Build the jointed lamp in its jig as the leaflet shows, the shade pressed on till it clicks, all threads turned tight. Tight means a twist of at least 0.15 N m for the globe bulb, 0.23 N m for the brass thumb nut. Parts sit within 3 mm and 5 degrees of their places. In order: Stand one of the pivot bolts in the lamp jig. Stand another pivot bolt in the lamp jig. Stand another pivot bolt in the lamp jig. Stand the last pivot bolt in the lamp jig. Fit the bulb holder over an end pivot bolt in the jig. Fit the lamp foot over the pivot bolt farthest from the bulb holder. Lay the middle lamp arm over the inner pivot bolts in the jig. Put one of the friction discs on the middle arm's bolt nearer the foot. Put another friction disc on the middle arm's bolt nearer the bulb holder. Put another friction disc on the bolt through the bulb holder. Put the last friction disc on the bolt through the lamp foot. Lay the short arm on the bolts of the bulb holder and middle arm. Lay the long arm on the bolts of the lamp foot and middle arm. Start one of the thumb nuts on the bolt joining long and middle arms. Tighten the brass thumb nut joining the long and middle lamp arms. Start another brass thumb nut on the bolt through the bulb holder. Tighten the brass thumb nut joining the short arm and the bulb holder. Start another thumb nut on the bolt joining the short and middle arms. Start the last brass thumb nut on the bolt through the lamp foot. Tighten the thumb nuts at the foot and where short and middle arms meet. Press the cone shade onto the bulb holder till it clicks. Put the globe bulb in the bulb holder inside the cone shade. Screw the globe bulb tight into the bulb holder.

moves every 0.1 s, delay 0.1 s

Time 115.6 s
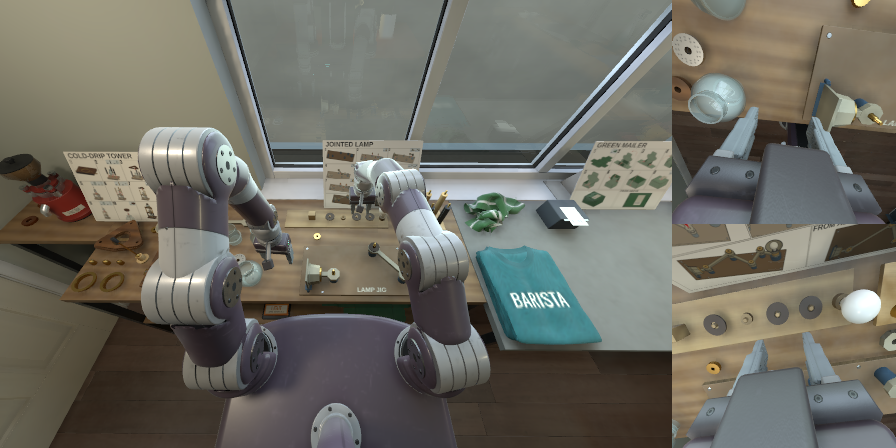C554 R521687401501600508600499501050e533596337 L452673337499600500600501493068e452551308 E500554

R497522510501500501500
R499513503
hold
hold
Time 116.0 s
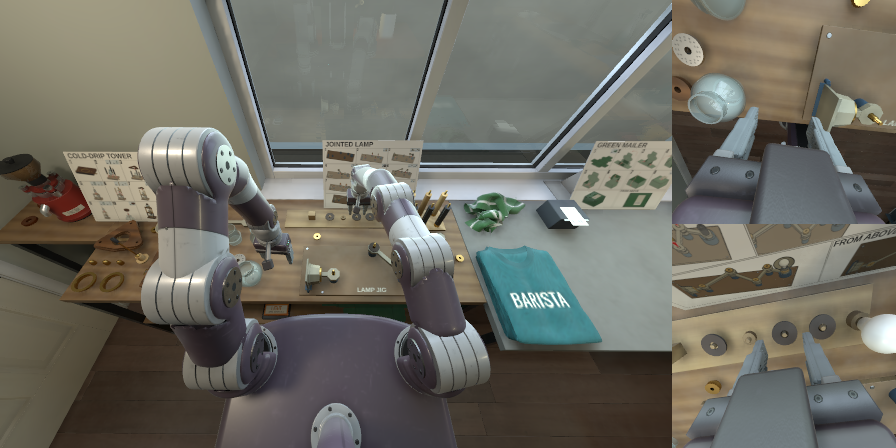C554 R520693404500600509600500501050e532604339 L452673336499600500600501493068e452551308 E500554

hold
R500505499
R500511499
R501515500
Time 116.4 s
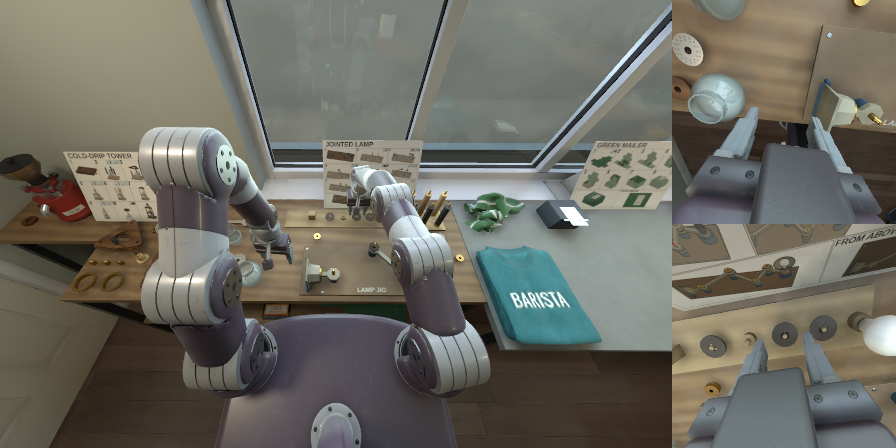C554 R520696404500600509600500501050e532606339 L452673337499600500600501493068e452551309 E500554

R501515500
R500513499500500500500
R500510499
R500505499
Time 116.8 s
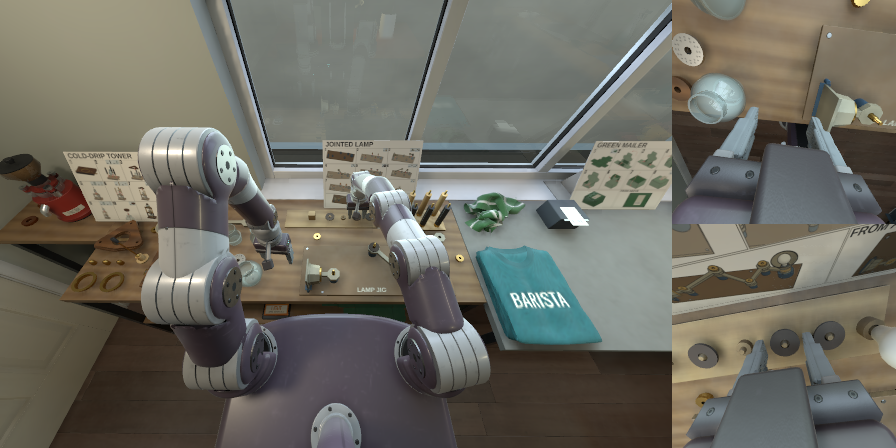C554 R520702404500600508600500501050e532612340 L452673337499600500600501493068e452551308 E500554

hold
hold
hold
R501499499500500500460
R501499499500500500460
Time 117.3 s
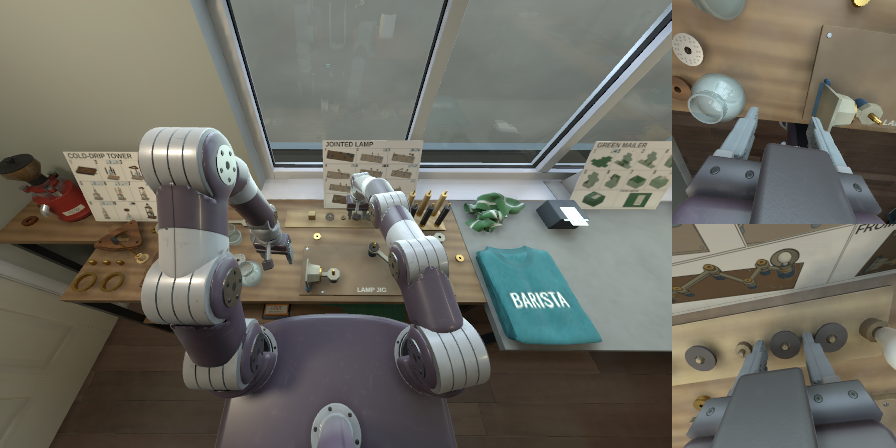C554 R520702404500600509600500501045e532612340 L452673337499600500600501493068e452551308 E500554

R500499499500500500490
R500499498500500500490
R500499498500500500490
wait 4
R501491499
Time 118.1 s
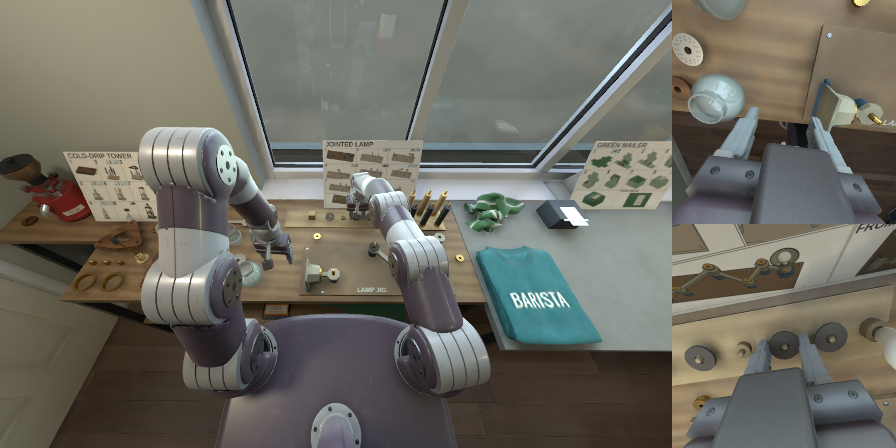C554 R520702404500600508600500501040e532612340 L452673337499600500600501493068e452551308 E500554

R501482498
R503471493
R507464486e503455495 Le500501500
R513463476
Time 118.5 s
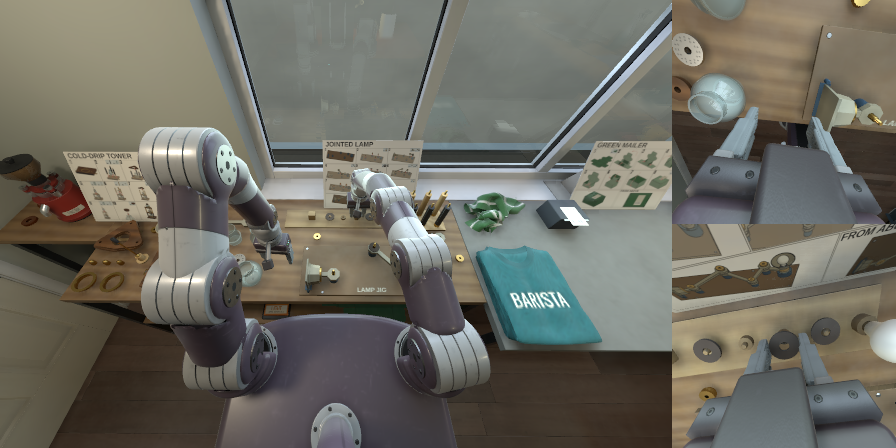C554 R521694403500600509600500501040e533599338 L452673336499600500600501493068e452551308 E500554

R518469466
R522477459
R523482456
R524487455
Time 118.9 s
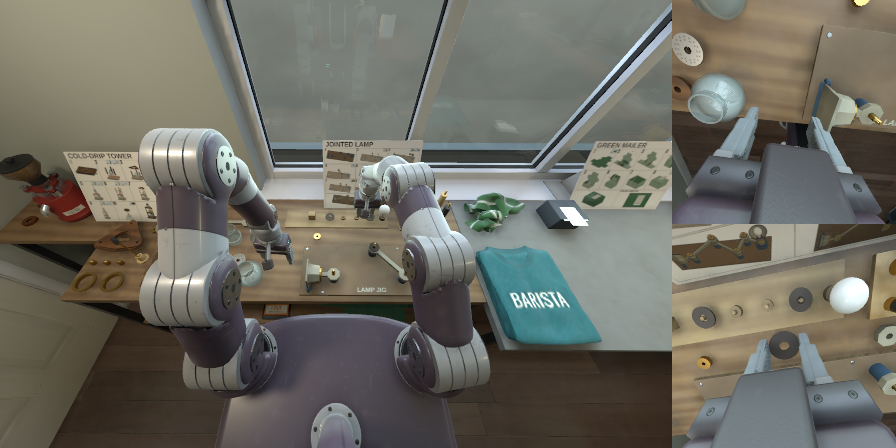C554 R529682389500600510600500501040e538578330 L452673337499600500600501493068e452551308 E500554

R524491454
R525493454
R525494454
R525496454
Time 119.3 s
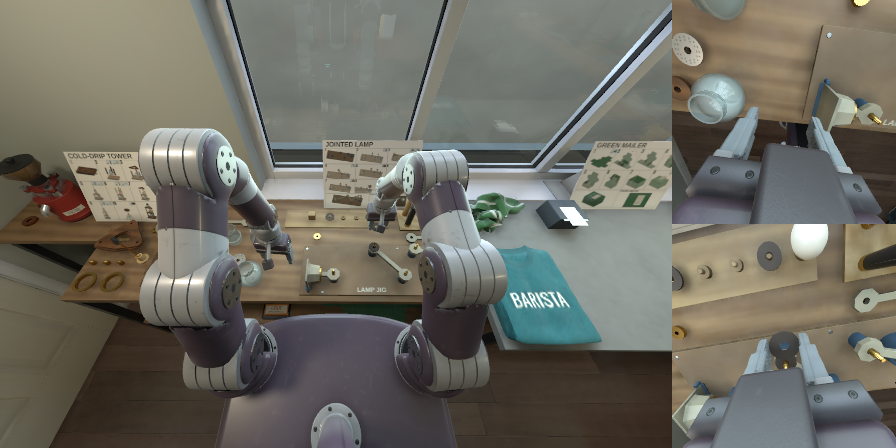C554 R540679370500600509600500501040e543566320 L452673337499600500600501493068e452551308 E500554

R524498453
R524499453
R524500454
R523501456
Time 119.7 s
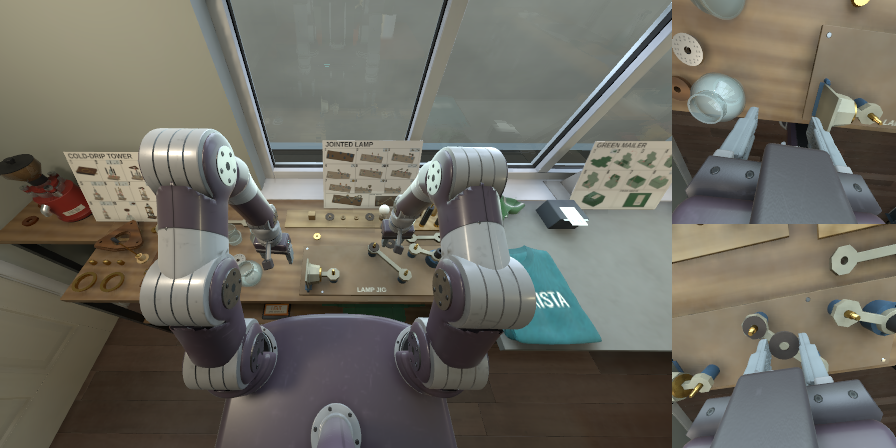C554 R550678351500600509600500501040e550559311 L452673337499600500600501493068e452551309 E500554

R521503461
R515506471
R509508482
R505505491
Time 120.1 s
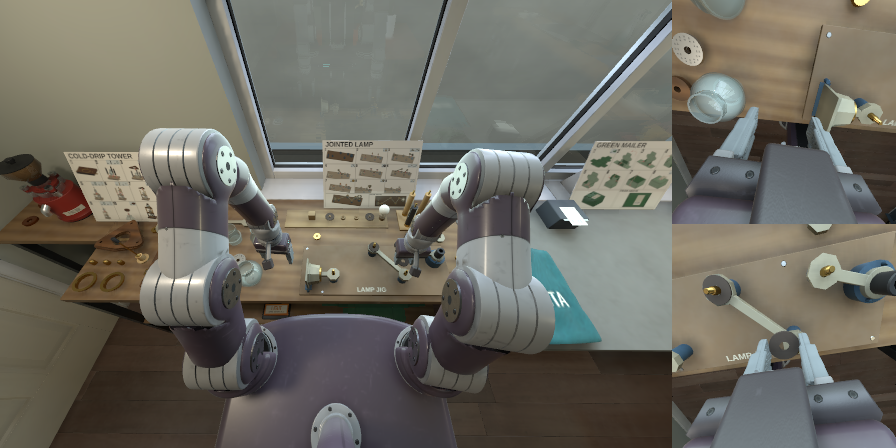C554 R557680337500600509600500501040e554559308 L452673337499600500600501493068e452551309 E500554

hold
hold
hold
hold
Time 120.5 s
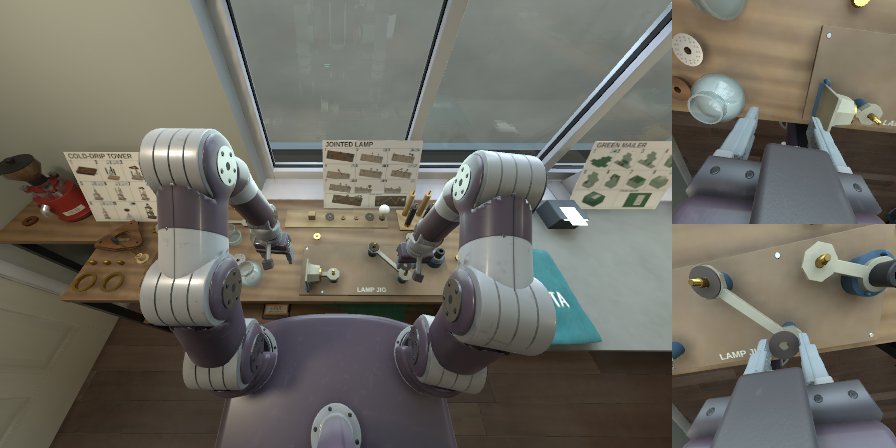C554 R558681336500600508600499501040e554559308 L452673337499600500600501493068e452551309 E500554

hold
R499500500
hold
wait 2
R502501494500500499500
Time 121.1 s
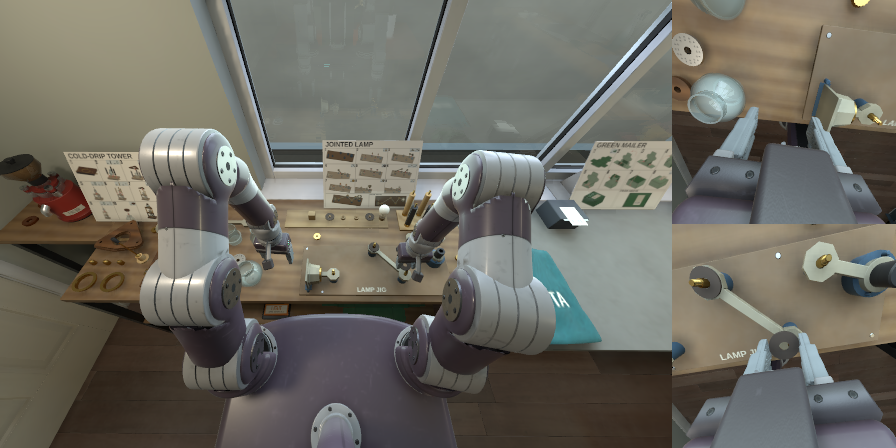C554 R558681336500600508600499501040e554559308 L452673337499600500600501493068e452551309 E500554

R504503490
R505506490500500499500
R504508491500500499500
R502510494500500499500
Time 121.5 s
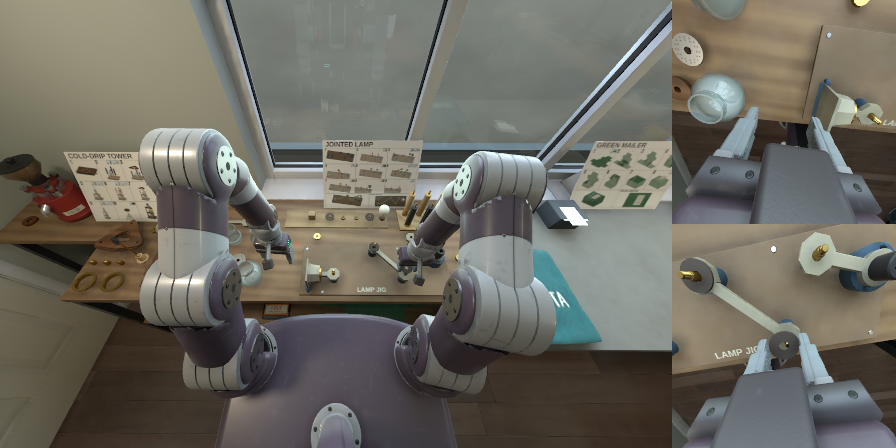C554 R560683333502600508600498501040e555560309 L452673337499600500600501493068e452551309 E500554

R501509498
R500505499
hold
hold
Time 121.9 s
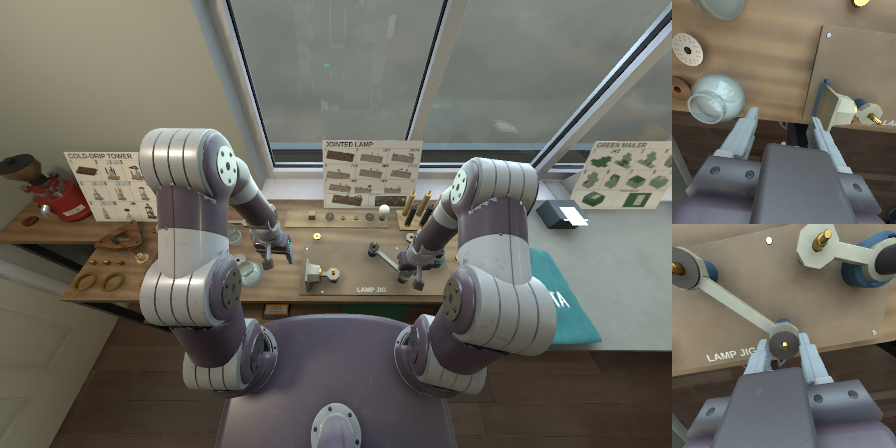C554 R560687332503600508600497501040e555563309 L452673337499600500600501493068e452551309 E500554

hold
R500502499
R500504499
R500505499
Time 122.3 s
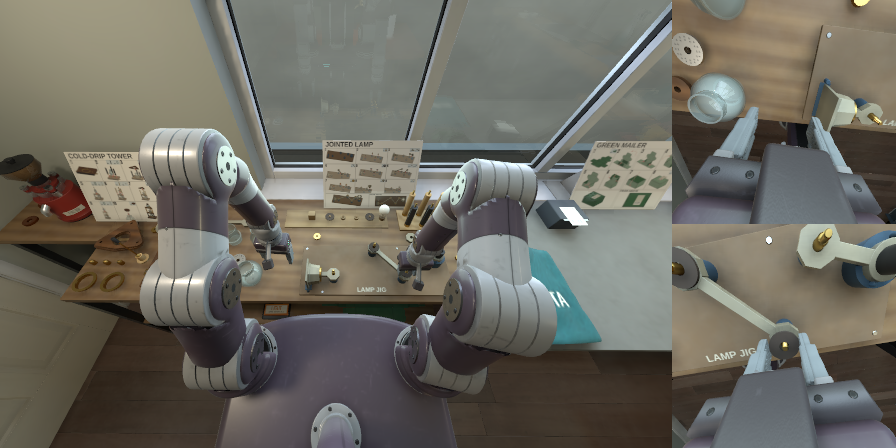C554 R560688332503600508600497501040e556564309 L452673337499600500600501493068e452551309 E500554

R500505499
R499505498
R499504498
R500504499
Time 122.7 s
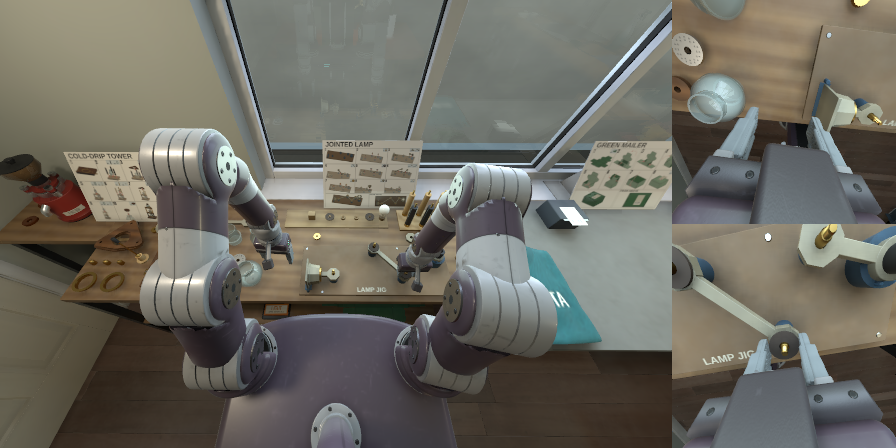C554 R560690332503600509600497501040e556566309 L452673337499600500600501493068e452551309 E500554

R500505499
hold
R500499499
hold
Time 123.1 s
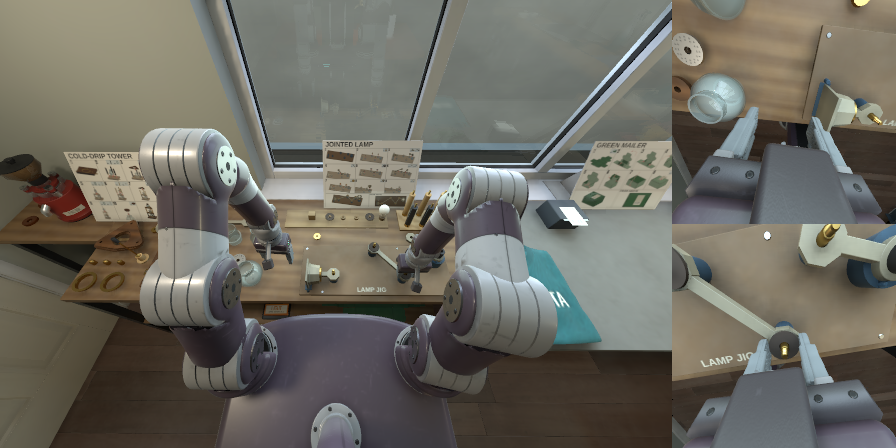C554 R560691332503600508600497501040e556567310 L452673337499600500600501493068e452551309 E500554

hold
hold
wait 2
R500500499500500500510
hold
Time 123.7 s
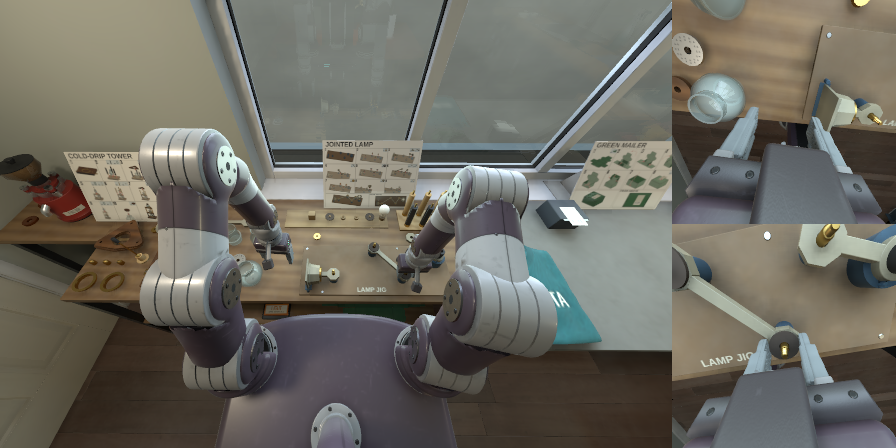C554 R560691332503600508600497501042e556567310 L452673337499600500600501493068e452551309 E500554

hold
hold
R499498499
R499493499
R500485499
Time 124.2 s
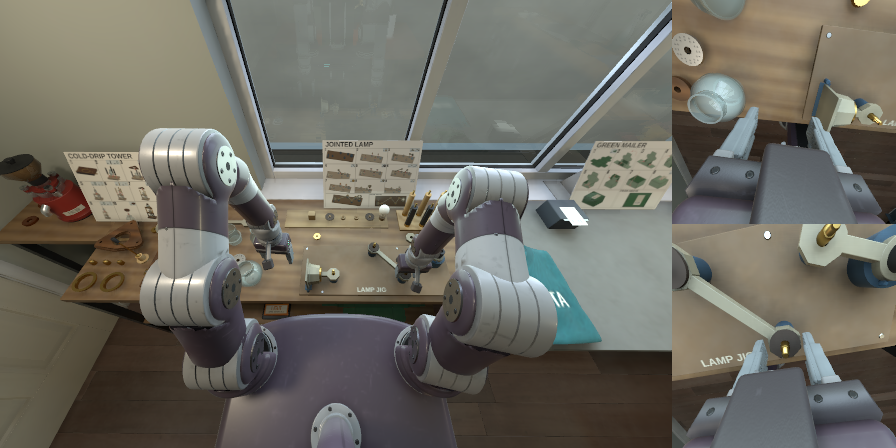C554 R560690332503600508600497501050e556566309 L452673337499600500600501493068e452551309 E500554

R497479509501505500500
R491476525501511500500
R486480539501514500500
R483487546501515501500
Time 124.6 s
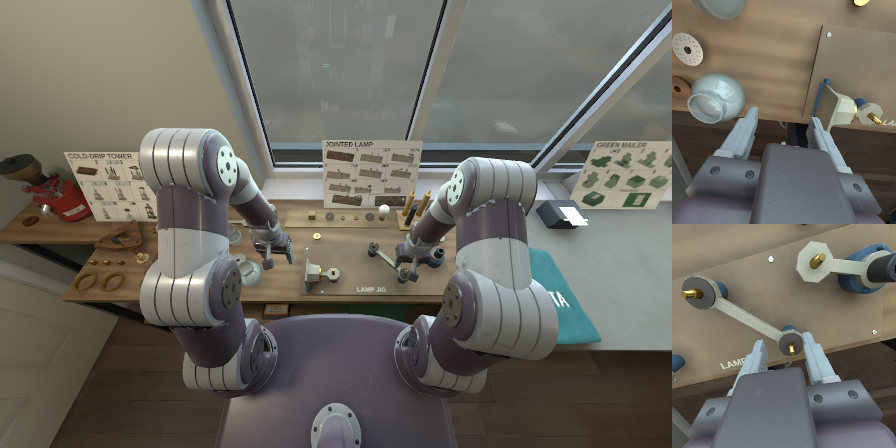C554 R557681342504599509599497488050e552561309 L452673337499600500600501493068e452551309 E500554

R483494550501516501500
R482497552501516501500
R482499551501516500500
R482500551502516500500
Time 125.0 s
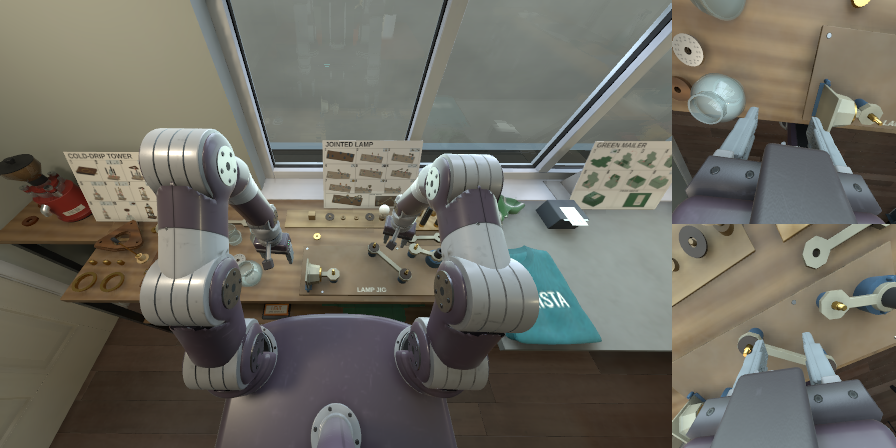C554 R549680363506599508594498465050e546567317 L452673337499600500600501493068e452551309 E500554

R483501551502516500500
R483503551502516501500
R483506551503516501500
R483509550503516500500
